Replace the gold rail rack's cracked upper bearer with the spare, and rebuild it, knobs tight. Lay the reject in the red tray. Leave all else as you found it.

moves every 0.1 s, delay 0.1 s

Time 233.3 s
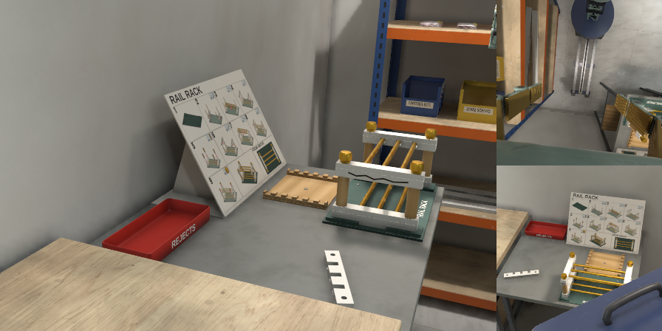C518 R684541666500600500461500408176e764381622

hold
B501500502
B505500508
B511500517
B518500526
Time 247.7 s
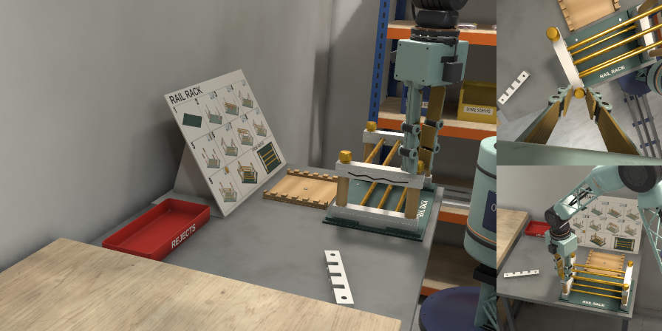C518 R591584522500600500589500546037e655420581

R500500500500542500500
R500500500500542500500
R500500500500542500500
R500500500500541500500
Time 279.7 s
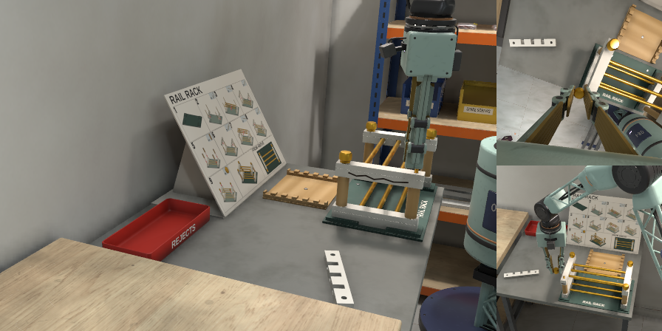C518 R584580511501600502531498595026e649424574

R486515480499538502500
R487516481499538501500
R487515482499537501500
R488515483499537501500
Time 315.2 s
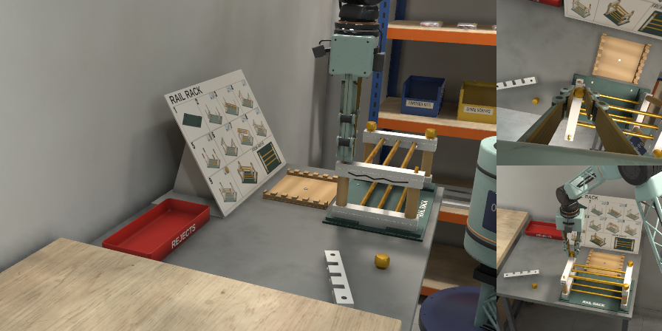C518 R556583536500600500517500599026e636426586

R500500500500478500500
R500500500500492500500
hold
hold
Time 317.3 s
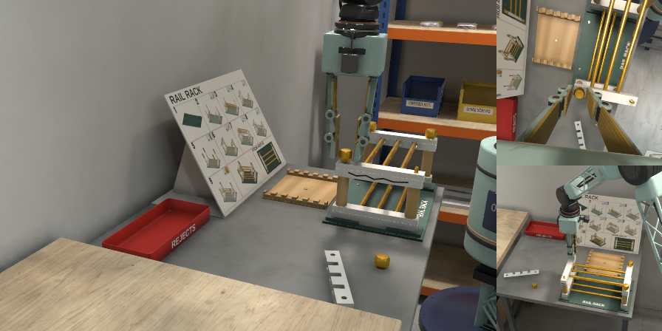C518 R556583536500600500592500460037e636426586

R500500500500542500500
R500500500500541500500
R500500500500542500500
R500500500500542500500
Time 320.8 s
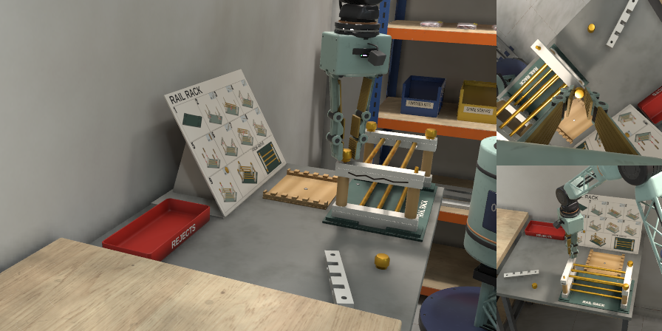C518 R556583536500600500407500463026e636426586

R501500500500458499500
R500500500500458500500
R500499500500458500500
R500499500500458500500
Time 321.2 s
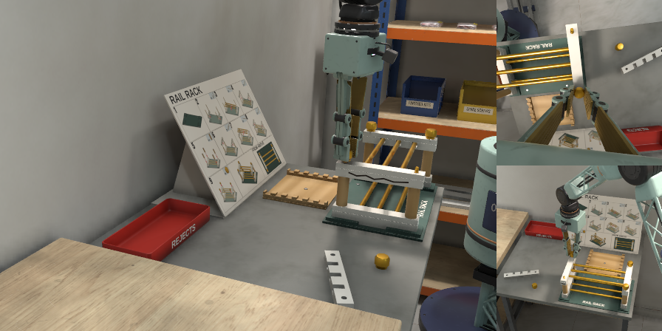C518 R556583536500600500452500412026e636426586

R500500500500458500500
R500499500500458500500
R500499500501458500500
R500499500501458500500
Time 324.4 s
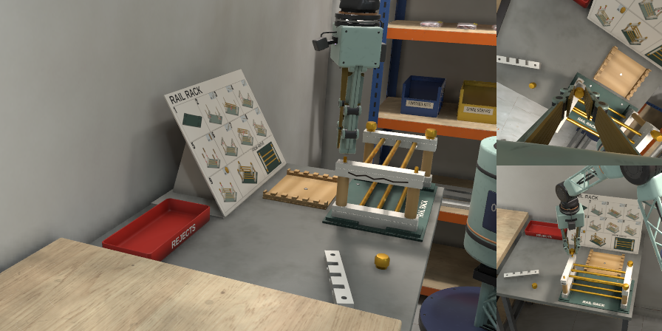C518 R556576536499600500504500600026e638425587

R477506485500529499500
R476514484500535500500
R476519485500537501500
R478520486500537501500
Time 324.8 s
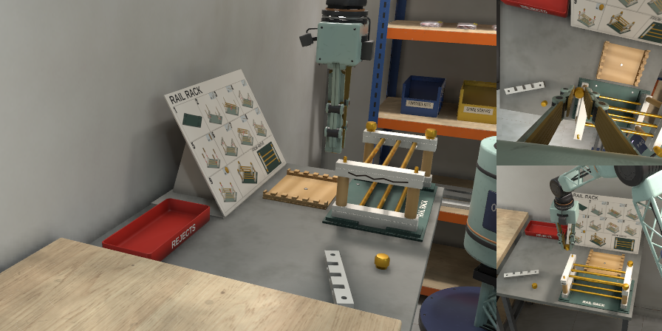C518 R547579529501600501546499589026e629432581

R480520488499537502500
R481520489499537502500
R483519489499537502500
R483519489500538501500
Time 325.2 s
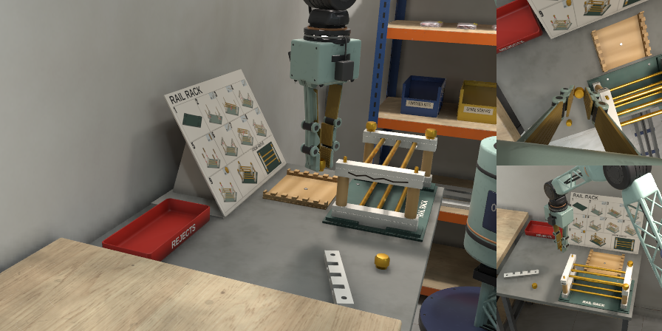C518 R540586525501600501582499558026e623437577

R484520490500538501500
R483520490500537501500
R484521490499537502500
R484522490499537502500
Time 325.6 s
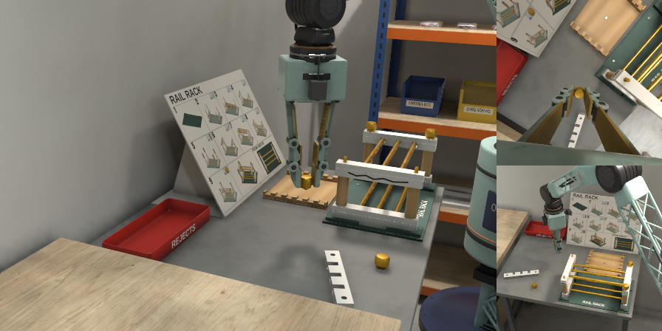C518 R532595519501600501600499499026e613447571

R484523490500537501500
R483524489500537501500
R483527489500537501500
R484529490499536502500
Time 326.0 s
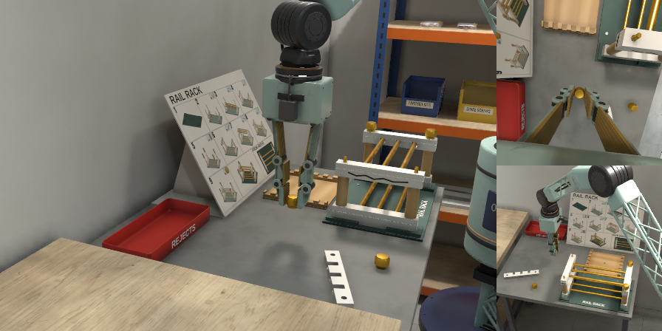C518 R526605514501600501585499447026e606456566

R486529492499532502500
R490527494499525501500
R495520497499514501500
R498513499500505501500
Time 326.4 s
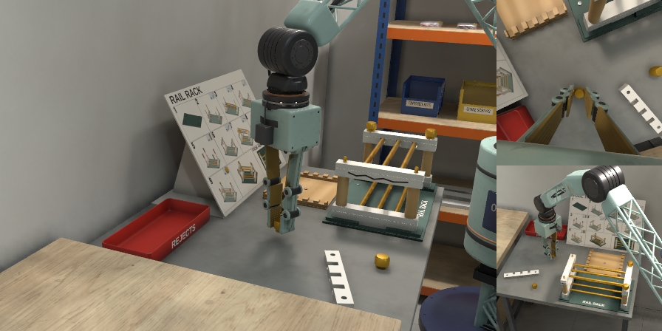C518 R521617511501600501556500417026e600464562

R500505500
R500502500500500501500
hold
hold
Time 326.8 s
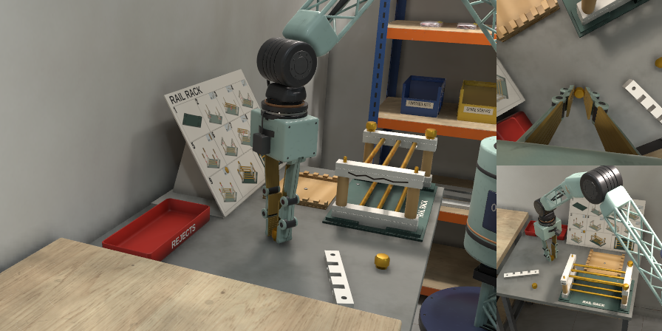C518 R520619511500600500554500416026e600464562

R500500500500500500516
hold
hold
hold
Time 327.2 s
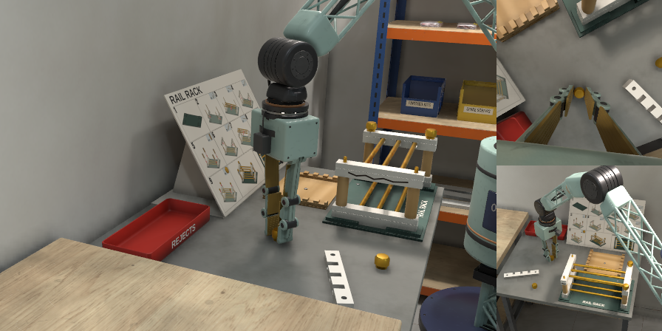C518 R520619511500600500554500416042e600464562

R500499500
R500492500
R501483500
R502476502500502500500
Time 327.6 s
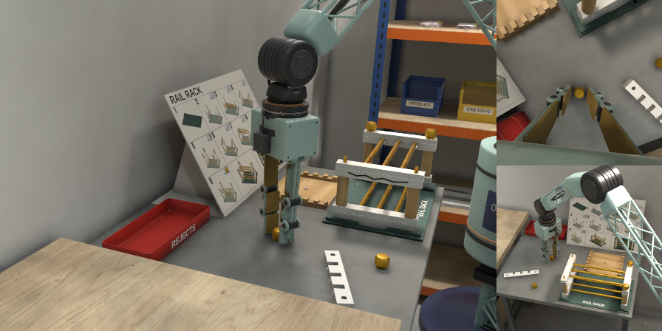C518 R520617511500600500554500416042e601462563

R505474506500506500500
R512474517500514499500
R521473528500523499500
R527472536500530500500
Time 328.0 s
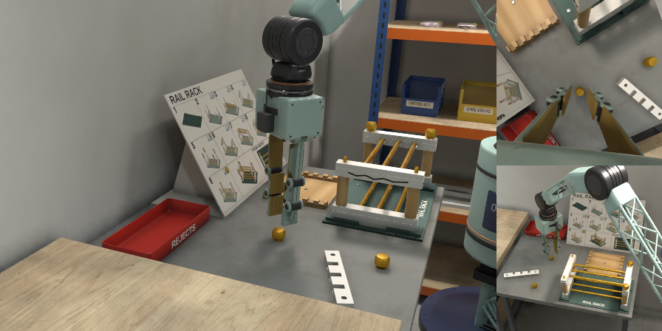C518 R524607516500600500542500409042e608453569

R531473539500535499500
R532476540501537498500
R530479539501538498500
R529481537501539498500
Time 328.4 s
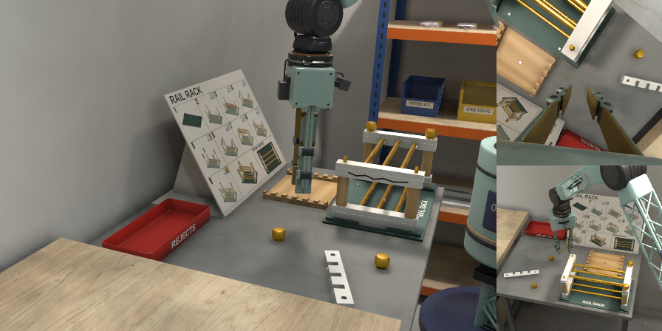C518 R535596532499600499492499400042e619438581

R528482536501539498500
R528484536501539498500
R528484535501539498500
R527484535502539498500
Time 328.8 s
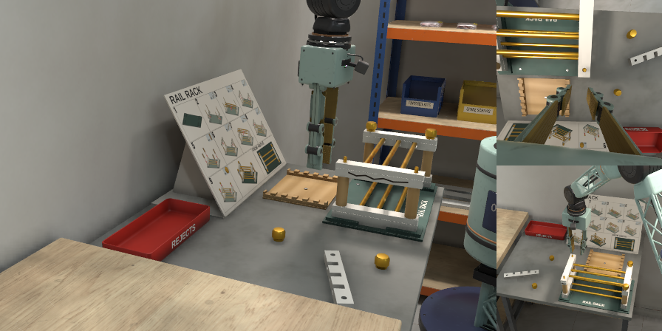C518 R546589548498600498440498420042e630428592

R527485535502538498500
R527486535501538498500
R527486536501539498500
R528487536501539498500
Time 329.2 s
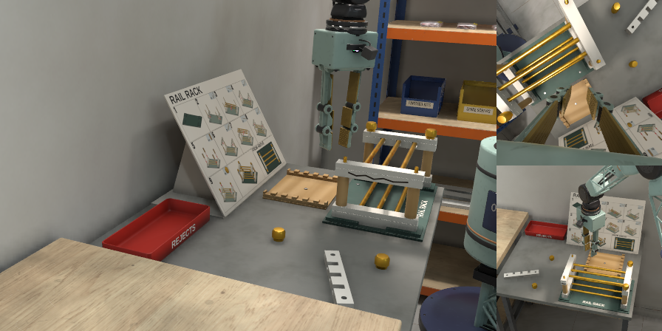C518 R556583561498600499409498459042e638421599

R529487537501538498500
R530487539501538498500
R531487541501539498500
R533488542502538498500
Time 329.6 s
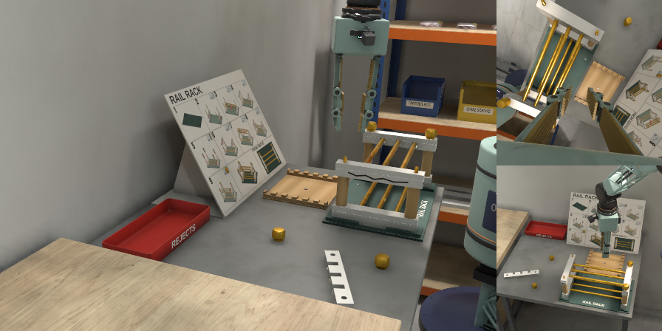C518 R568577580499600498402499521042e654413612

R534489544502536498500
R532493542502531498500
R527499537502525498500
R518506524502516498500
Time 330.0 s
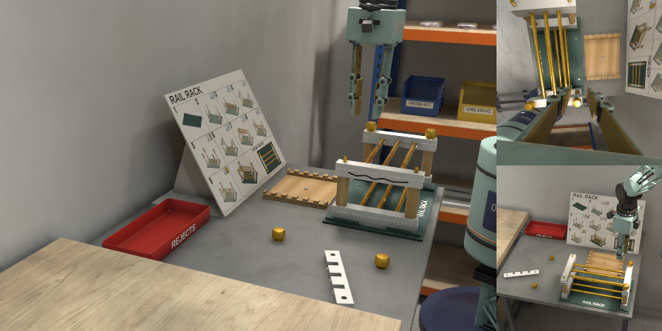C518 R581573598499600498424500565042e667408621

R509509512502508498500
R503508504502503498500
hold
hold
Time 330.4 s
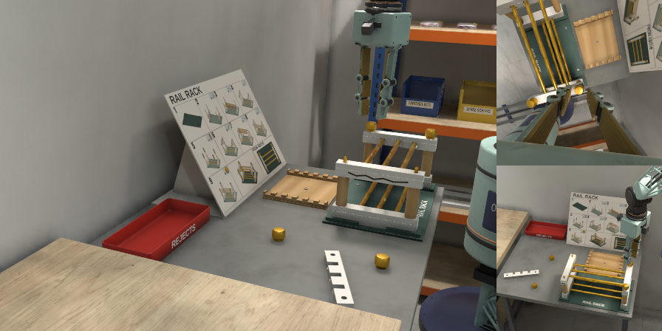C518 R584576603500600499432500573042e666408622

R499499500501500500500
hold
R500500500
R500502500
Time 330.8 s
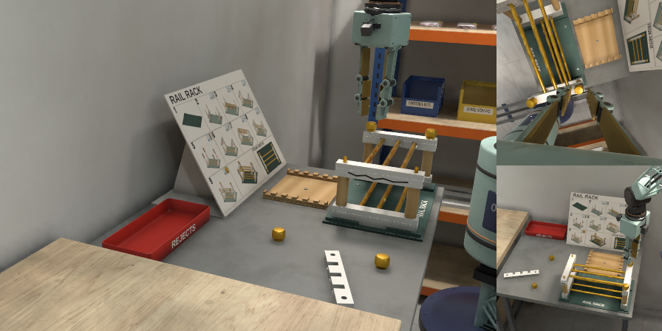C518 R584576603500600500432500573042e666408621

R500510500
R500518500
R501520500
R501515500500500500473
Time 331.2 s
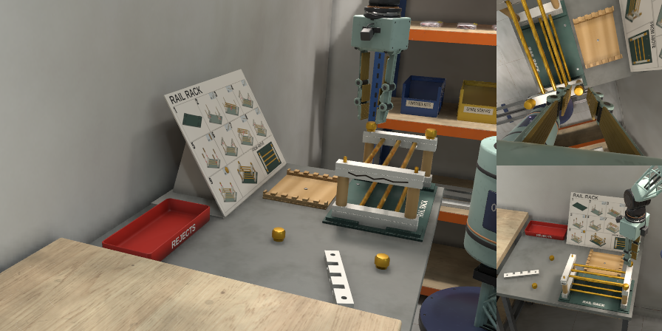C518 R584581603500600500432500573042e661410620

R500508500
hold
hold
R500500500
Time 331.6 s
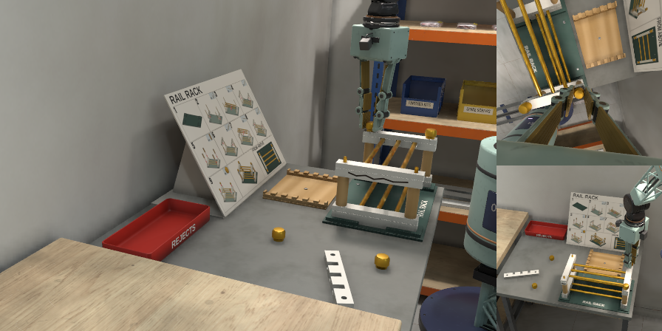C518 R584584603500600500432500573027e659410620

hold
hold
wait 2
R500500500500483500500
R500500500500466500500
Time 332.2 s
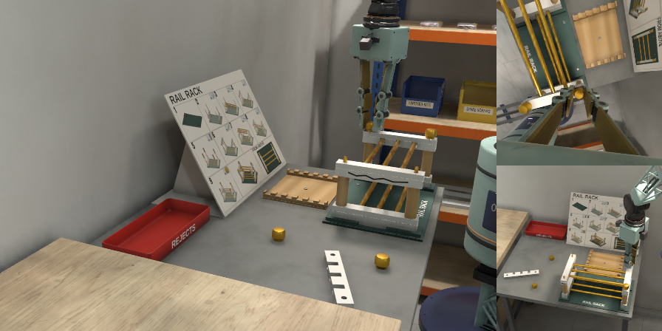C518 R584584603500600500430500572026e659410620

R500500500499458500500
R500500500499458500500
R500500500500458500500
R500500500500458500500
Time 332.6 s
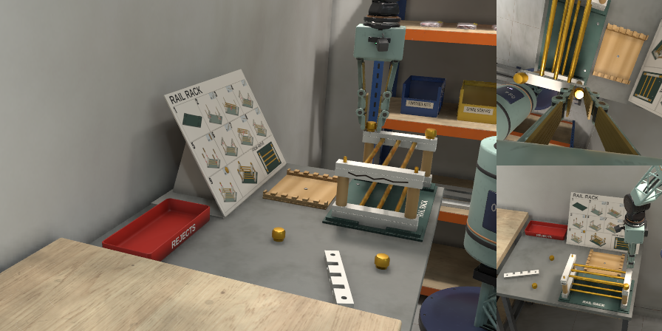C518 R584584603500600500401500512026e660410620

R500500500500458500500
R500500500500458500500
R499500500500458500500
R499500500500458500500
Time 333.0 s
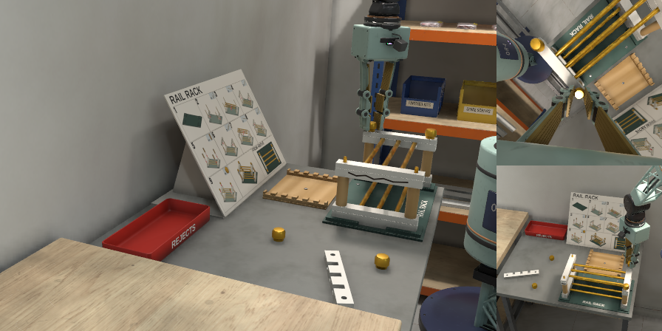C518 R584584603500600500412500452026e660410620

R500500500500458500500
R500500500500458500500
R499500500500458500500
R499500500500458500500
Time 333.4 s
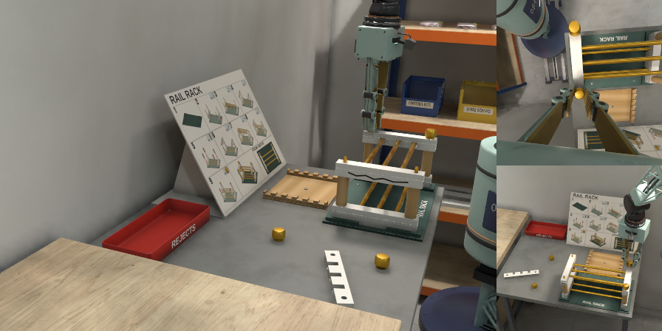C518 R584584603500600500457500410026e660410620

R499500500500458500500
R500500500500458500500
R500500500500458500500
R500500500500458500500
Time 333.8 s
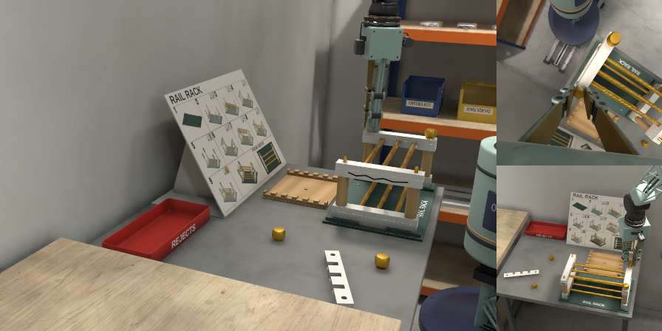C518 R584584603500600500509500400026e660410620

R499500500500458500500
R499500500500459500500
R499500500500458500500
R500500500500458500500
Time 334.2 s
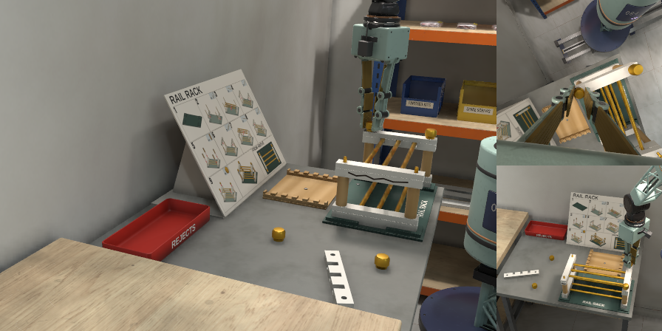C518 R584584603500600500570500429026e660410620

R500500500500458500500
R500500500500458500500
R500500500500458500500
R500500500500458500500
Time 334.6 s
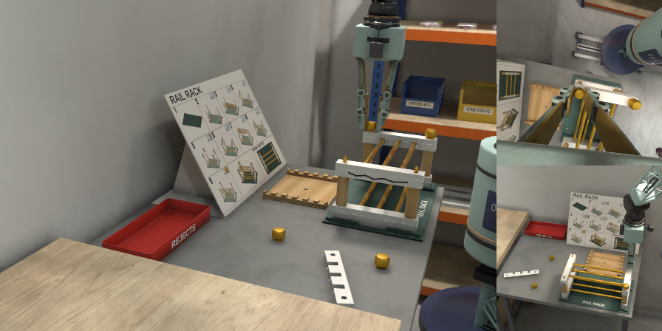C518 R584584603500600500599500483026e660410620

R500500500500458500500
R500500500500458500500
R500500500500458500500
R500500500500458500500
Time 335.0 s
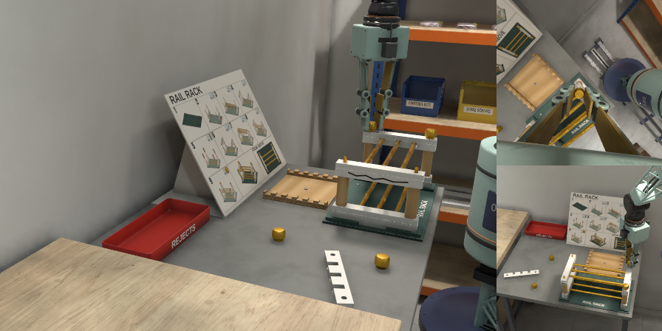C518 R584584603500600500590500543026e660410620

R500500500500458500500
R500500500500458500500
R500500500500459500500
R501500500500463500510
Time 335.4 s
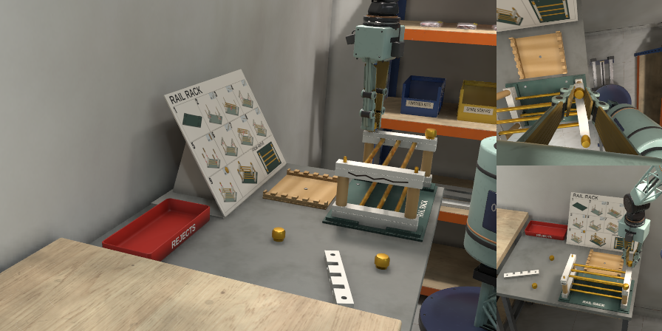C518 R584584603500600500549500587026e660410620

R501500500500478500500
R500500500500492500500
hold
hold
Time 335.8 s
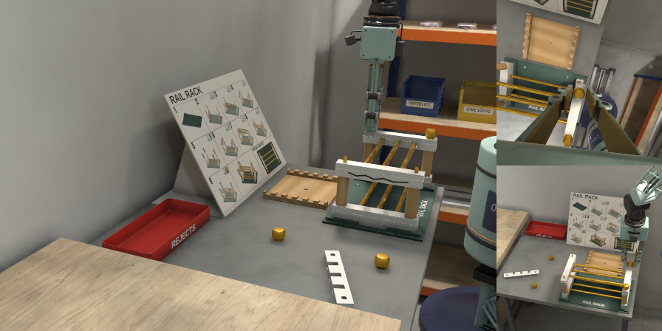C518 R584584603500600500530500595037e660410620

hold
hold
R500500500500517500500
R500500500500534500500
R500500500500542500500
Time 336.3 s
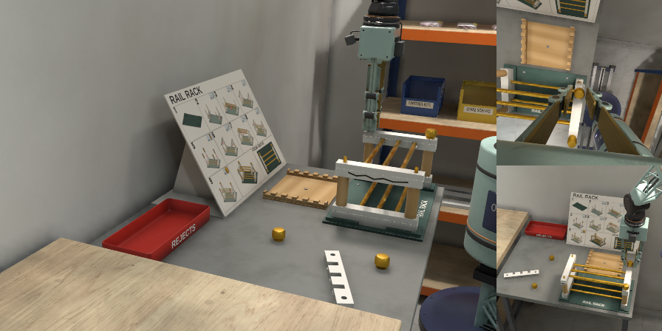C518 R584584603500600500545500589037e660410620

R500500500500542500500
R500500500500542500500
R500500500500542500500
R500500500500542500500
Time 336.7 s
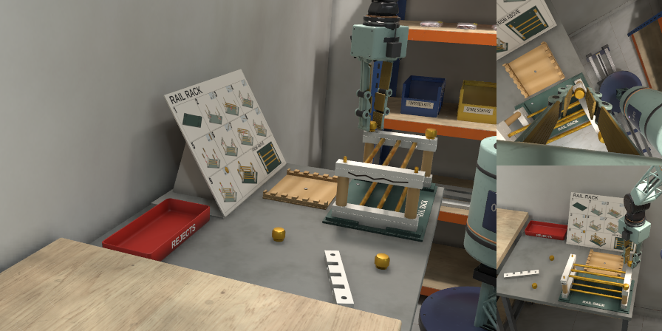C518 R584584603500600500592500540037e660410620

R500500500500542500500
R500500500500542500500
R500500500500542500500
R500500500500542500500
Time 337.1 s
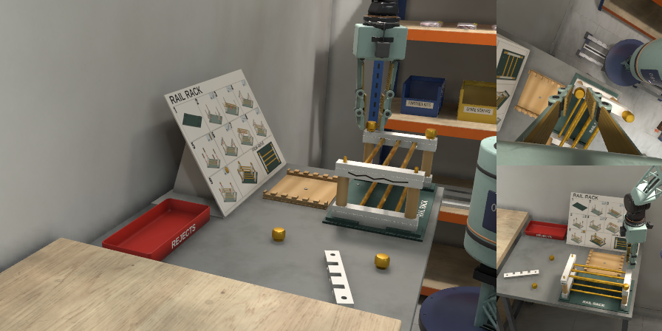C518 R584584603500600500598500479037e660410620

R500500500500542500500
R500500500500542500500
R500500500500542500500
R500500500500542500500
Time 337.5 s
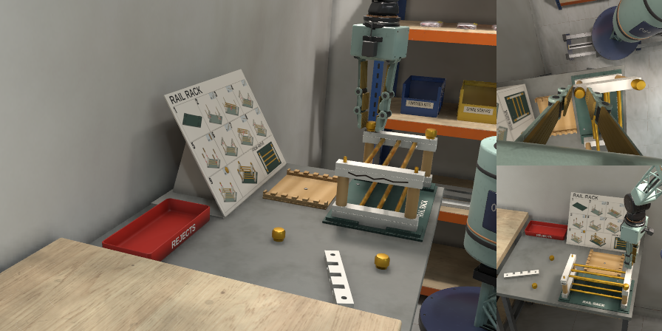C518 R584584603500600500567500426037e660410620

R500500500500542500500
R500500500500542500500
R500500500500541500500
R500500500500541500500
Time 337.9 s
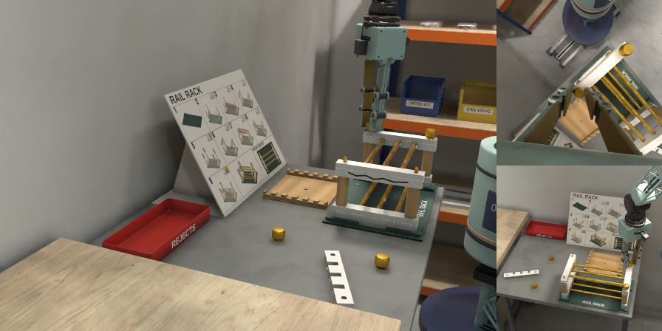C518 R584584603500600500513500401037e660410620

R500500500500542500500
R500500500500542500500
R500500500500542500500
R500500500500542500500
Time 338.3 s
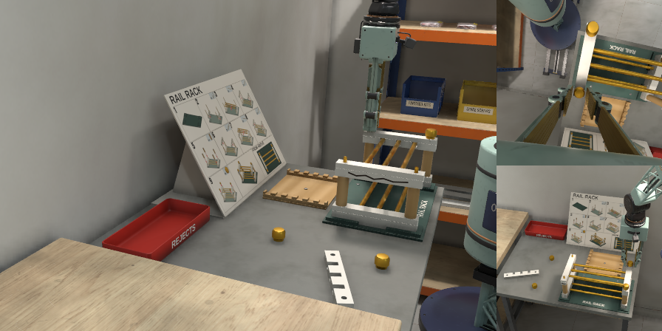C518 R584584603500600500453500412037e660410620

R500500500500542500500
R500500500500542500500
R500500500500541500500
R500500500500541500500
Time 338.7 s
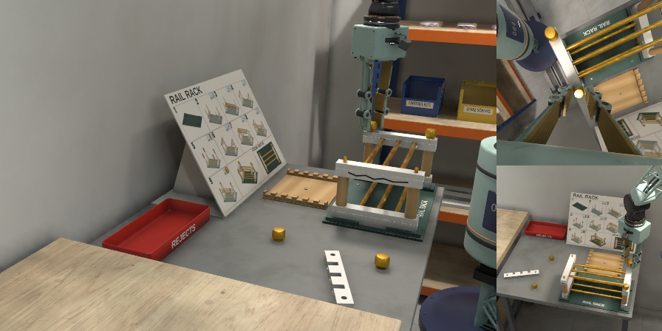C518 R584584603500600500410500455037e660410620

R500500500500542500500
R500500500500542500500
R500500500500542500500
R500500500500542500500
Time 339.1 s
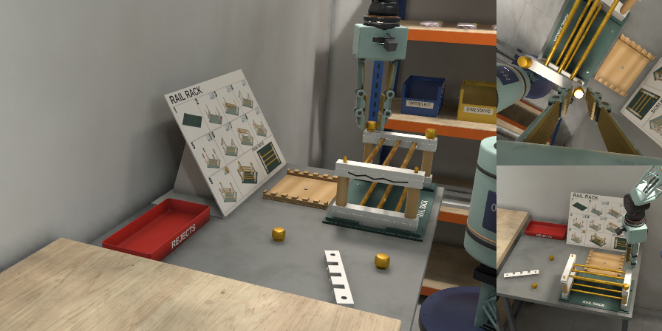C518 R584584603500600500400500508037e660410620

R500500500500542500500
R500500500500542500500
R500500500500537500478
R500500500500522500500
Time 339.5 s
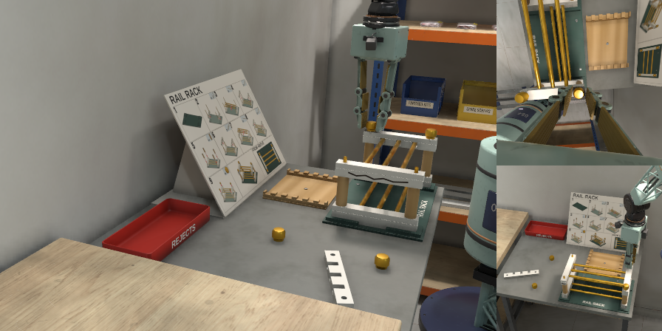C518 R584584603500600500427500568035e660410620

hold
R500500500500501501500
hold
hold
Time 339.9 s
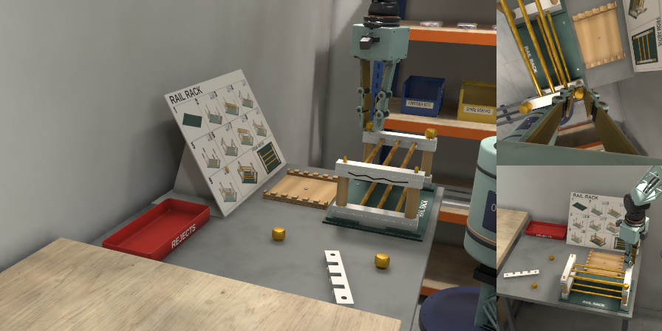C518 R584584603500600500432500573026e660410620

hold
hold
R500499500500483500500
R500499500500465500500
R500499500500458500500
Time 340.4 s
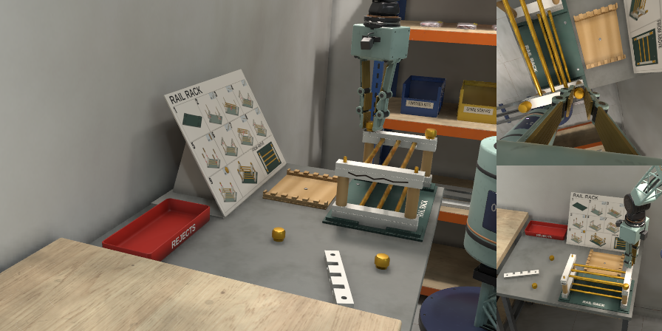C518 R584584603500600500421500561026e660410620

R500499500500458500500
R500499500500458500500
R500499500500458500500
R500499500500458500500
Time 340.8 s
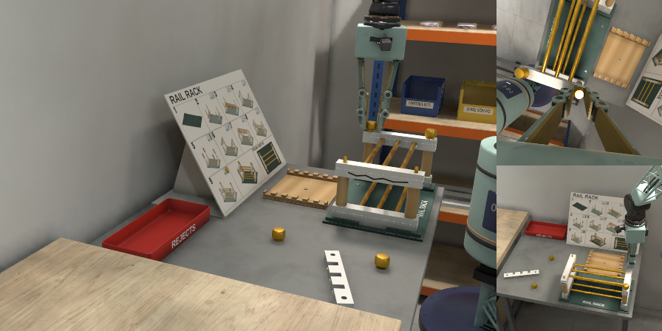C518 R584584603500600500401500511026e660410620

R500499500500458500500
R500499500500458500500
R499499500500458500500
R499499500500458500500
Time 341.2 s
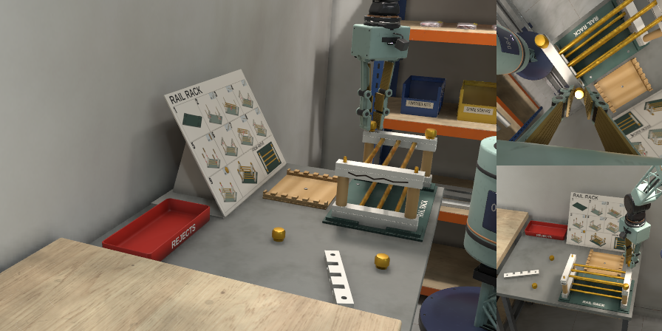C518 R584584603500600500416500445026e660410620

R500499500500458500500
R500499500500459500500
R500499500500458500500
R499499500500458500500
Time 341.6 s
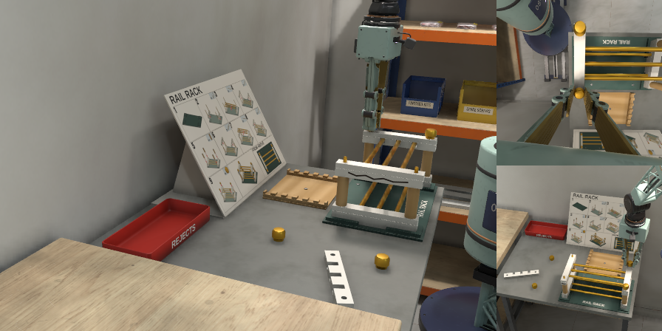C518 R584584603500600500463500407026e660410620

R500499500500458500500
R500499500500458500500
R500499500500458500500
R499499500500458500500
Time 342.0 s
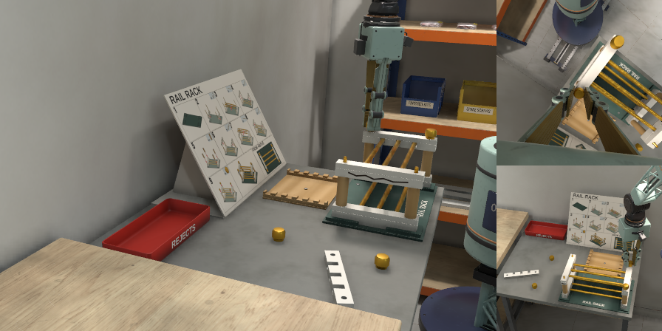C518 R584584603500600500524500403026e660410620

R499499500500458500500
R500499500500458500500
R500499500500459501500
R500499500500459501500
